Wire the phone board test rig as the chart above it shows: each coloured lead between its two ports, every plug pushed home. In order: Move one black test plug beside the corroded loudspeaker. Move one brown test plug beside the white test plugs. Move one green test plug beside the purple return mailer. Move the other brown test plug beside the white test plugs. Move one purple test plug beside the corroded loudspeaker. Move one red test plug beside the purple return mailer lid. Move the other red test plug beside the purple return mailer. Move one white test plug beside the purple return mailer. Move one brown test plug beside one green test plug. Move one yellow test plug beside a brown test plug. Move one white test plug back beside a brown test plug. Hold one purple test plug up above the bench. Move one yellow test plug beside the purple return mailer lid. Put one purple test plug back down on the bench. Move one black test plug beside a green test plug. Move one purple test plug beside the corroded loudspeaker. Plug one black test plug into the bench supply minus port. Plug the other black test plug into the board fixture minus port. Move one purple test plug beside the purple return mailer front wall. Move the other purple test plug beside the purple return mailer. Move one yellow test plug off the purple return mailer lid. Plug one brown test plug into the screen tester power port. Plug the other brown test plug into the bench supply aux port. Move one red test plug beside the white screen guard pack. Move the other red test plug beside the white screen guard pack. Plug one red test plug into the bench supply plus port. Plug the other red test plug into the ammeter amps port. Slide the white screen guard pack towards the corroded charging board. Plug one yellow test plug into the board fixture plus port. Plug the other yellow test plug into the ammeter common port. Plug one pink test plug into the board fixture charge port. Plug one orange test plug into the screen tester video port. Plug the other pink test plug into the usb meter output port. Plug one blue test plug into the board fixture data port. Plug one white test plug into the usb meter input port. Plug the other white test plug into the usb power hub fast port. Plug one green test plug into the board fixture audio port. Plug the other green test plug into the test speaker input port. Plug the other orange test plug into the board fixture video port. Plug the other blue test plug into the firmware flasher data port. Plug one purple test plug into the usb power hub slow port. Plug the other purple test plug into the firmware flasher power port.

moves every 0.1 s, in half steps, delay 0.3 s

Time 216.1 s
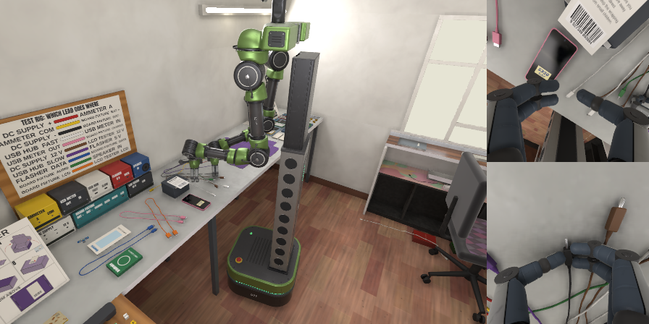C530 R457743618499600496517496401006t500488628i512512630m488512630e537654629 L438712557502600496498504600023t500521629i512480631m488480631e522654526

R502492500502500500500t500498500i500502500m500502500
R502478500502506498500t500497500i500503500m500503500
R500464500502514498500t500496500i500504500m500504500
R498448504502526500500t500494501i500506500m500505500
R495440509502538500500
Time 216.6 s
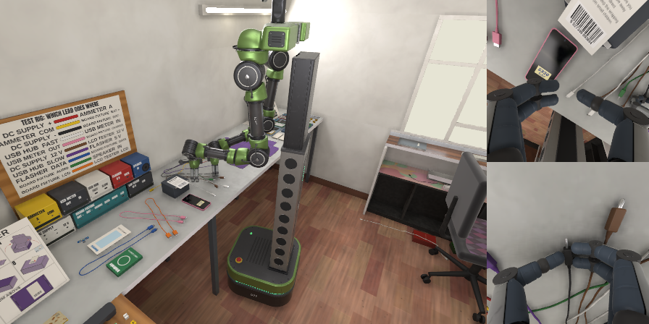C530 R457743618499600496517496402009t500487628i512513630m488513630e537654629 L438712557502600496498504600023t500521629i512480631m488480631e522654526

R494436517500552502500i500503500m500503500
R493440523498562502500t500498501
R498454528496572503500
R506470531496578503500
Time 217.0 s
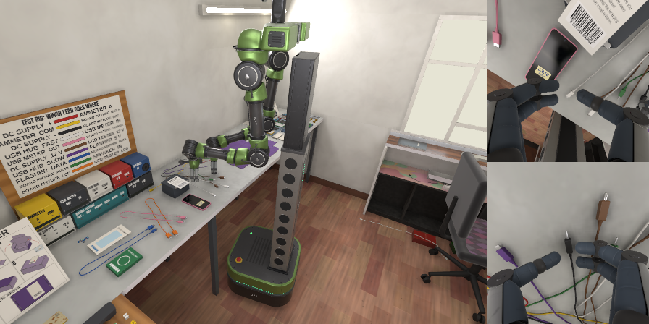C530 R457735619498600497502497400020t500481628i512519630m488518630e537654629 L438712557502600496498504600023t500521629i512480631m488480631e522654526

R510486534496582503500
R508494533493584505500
R504498533493584509500
R500502532492586513500
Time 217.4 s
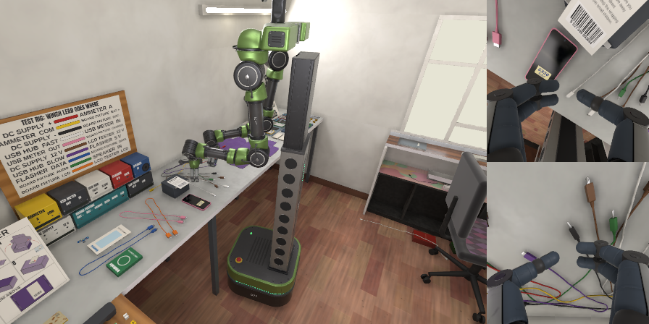C530 R456728624495600496463495407022t500480629i512519630m488519630e535654630 L438712557502600496498504600023t500521629i512480631m488480631e522654526

R494502531492586517500
R492504529492588517500
R492502527490590517500
R493502525490592513500
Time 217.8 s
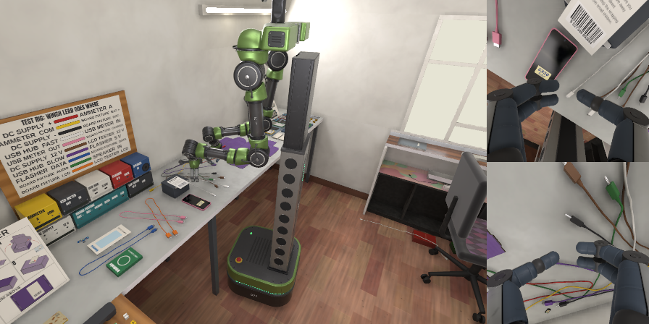C530 R456727629487599496425488435022t500480629i512519630m488519630e534654631 L438712557502600496498504600023t500521629i512480631m488480631e522654526

R491502525491594509500
R487500525490596503500
R483502526490594497500
R485504524489594491500
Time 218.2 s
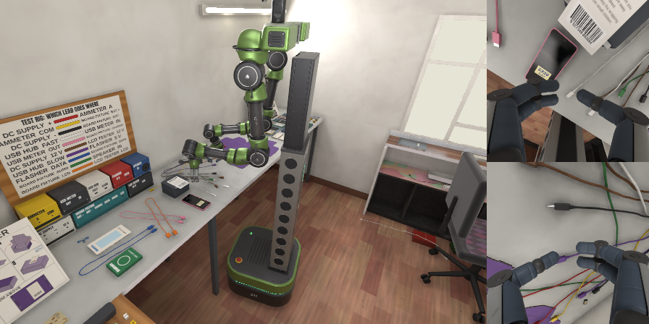C530 R454728633478597500404478481022t500480629i512519630m488519630e535654632 L438712557502600496498504600023t500521629i512480631m488480631e523654526

R497510524490590483500
R511514524489588476500
R515506528489586476500
R510492534490584481500
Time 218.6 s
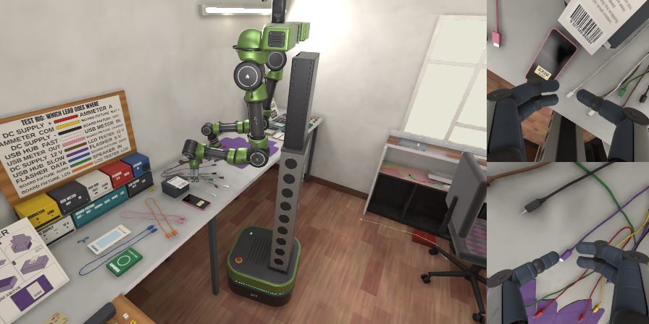C530 R452729637481598506408480533022t500480629i512519630m488519630e531654634 L438712557502600496498504600023t500521629i512480631m488480631e522654526

R504486533494576487500
R502490531495566493500
R503504521496552498500
R504514513498540500500
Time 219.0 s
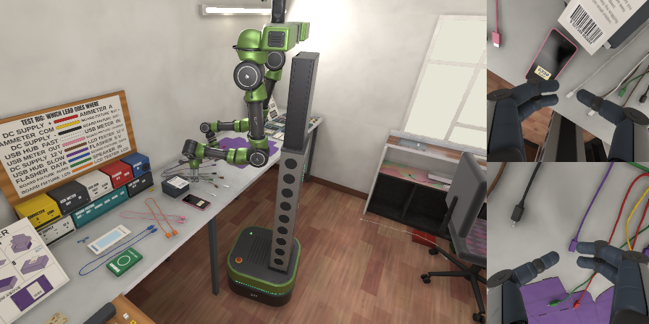C530 R453730642497600506432493573022t500480629i512519630m488519630e527653636 L438712557502600496498504600023t500521629i512480631m488480631e523654526

R503514506500524500500
hold
hold
hold
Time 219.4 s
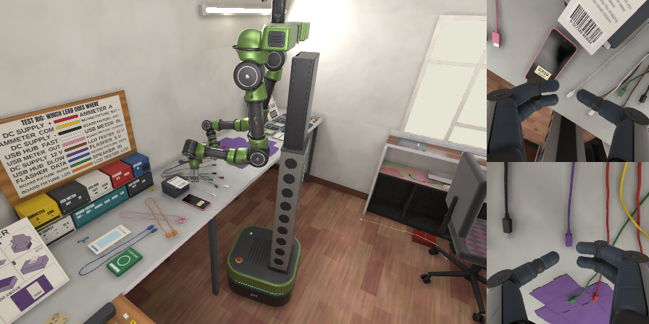C530 R454730646500600504457496590022t500480629i512519630m488519630e527653638 L438712557502600496498504600023t500521629i512480631m488480631e523654526

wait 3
R500514500500502500500
R498532502
R496546501500504500500
R496552503
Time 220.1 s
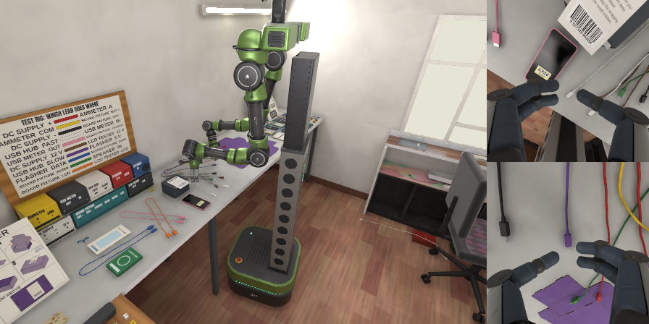C530 R454731646500600504459496591022t500480629i512519630m488519630e527653638 L438712557502600496498504600023t500521629i512480631m488480631e523654526

R500548502
R500540502
R502532500
R502526498
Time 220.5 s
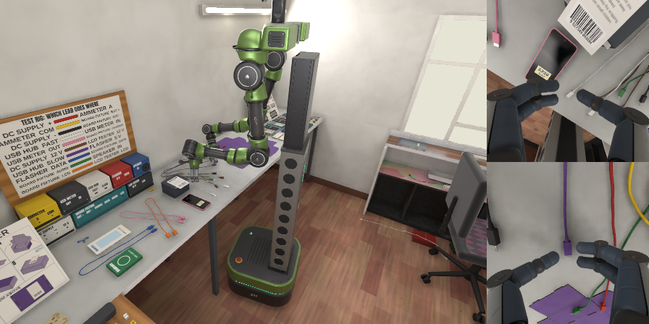C530 R453738646501600504461496592022t500480629i512519630m488519630e524652639 L438712557502600496498504600023t500521629i512480631m488480631e523654526

R502518498
R502512500
hold
Rt500497503
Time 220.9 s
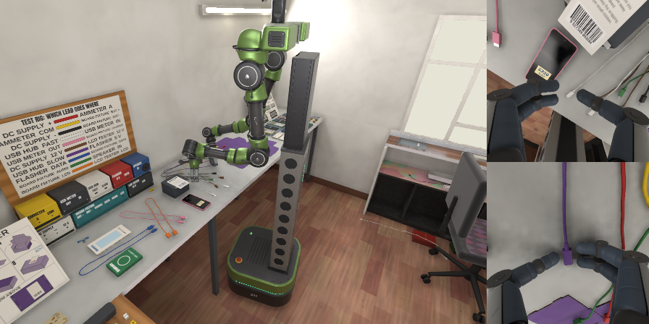C530 R453743646501600504461496592021t500481628i512519630m488519630e522651639 L438712557502600496498504600023t500521629i512480631m488480631e523654526

Rt500497504
Rt500496504
Rt500501503i500496500m500495500
Rt500502502
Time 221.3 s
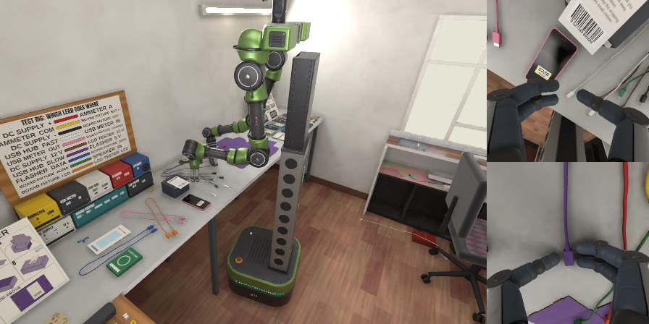C530 R453743646501600504461497592021t500481627i512519630m488519630e521651639 L438712557502600496498504600023t500521629i512480631m488480631e522654526

Ri500495500
Rt500502502i500495500m500495500
Rt500502502i500496500m500495500
Ri500496500m500495500
Rt500497502i500496500m500495500
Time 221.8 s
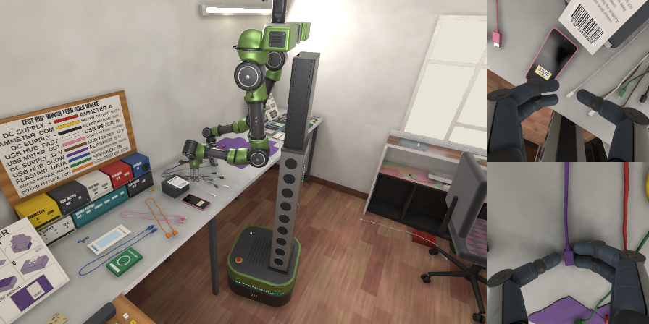C530 R453743646501600504461497592015t500483627i512516630m488515630e521651639 L438712557502600496498504600023t500521629i512480631m488480631e522654526

Rt500498502i500500501m500499500
Rt500501501i500499499m500499499
Rt500504499i500498498m500497498
Rt500506498i500496498m500496497
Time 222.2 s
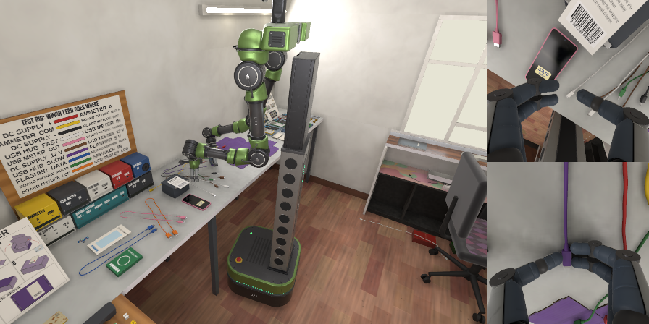C530 R453743646500600504461497592010t500484627i512511630m488510631e521651639 L438712557502600496498504600023t500521629i512480631m488480631e522654526

hold
hold
hold
hold
hold
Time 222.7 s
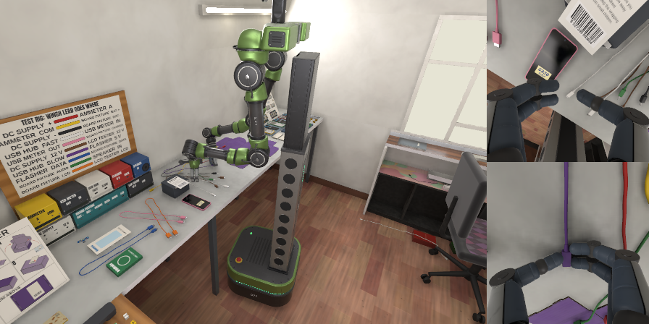C530 R453744646500600504461496592008t500485626i512511629m488510629e521651640 L438712557502600496498504600023t500521629i512480631m488480631e522654526

R504494501502502500500
R502478498504502501500
R497456496
R485434490506500501500t500504499m500496499
R472412484506498501500t500503500i500497499m500497500
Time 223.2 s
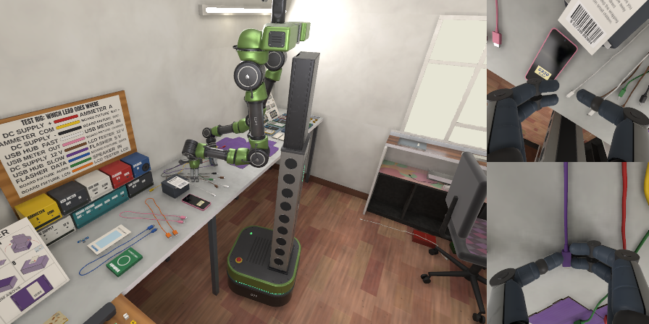C530 R453743646500600505461496592008t500485626i512511630m488510629e522651639 L438712557502600496498504600023t500521629i512480631m488480631e522654526

R460396481508496503500m500497499
R452386482509496505500t500503499m500496498
R450382481511496507500t500504498i500496498
R445382485513496510500t500505497i500495497m500495497
